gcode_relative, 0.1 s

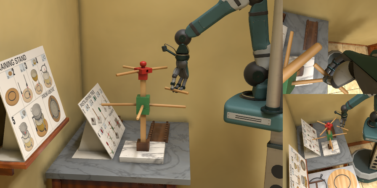R 392 153 318, 16 59 -80, -19 -77 -61, 7, tips 15 36 124, 21 58 125, 4 58 125. Base. Camera -419 1698 754, 52 -81 -26, -84 -54 0

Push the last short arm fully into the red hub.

G91 G1 X-0.2 Y21.7 Z17.2 A0.0 B-0.1 C-0.5 S0.0
